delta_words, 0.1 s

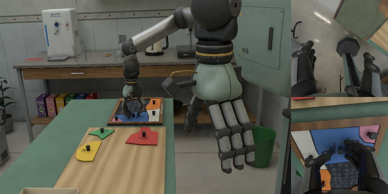R -79 537 1328, 0 100 0, -100 0 7, 27, tips 0 -23 145, 23 21 147, 0 21 147, -23 21 147. L 108 254 482, 0 100 0, -39 0 92, 126, tips 0 76 145, 23 -74 147, 0 -74 147, -23 -74 147. Base. Camera 570, -1 33 95, 100 4 0

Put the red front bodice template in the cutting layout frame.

R up 10 near 1 tipaway 0 open 2t500498500i500503500m500502500r500503500 L right 0 B500500500
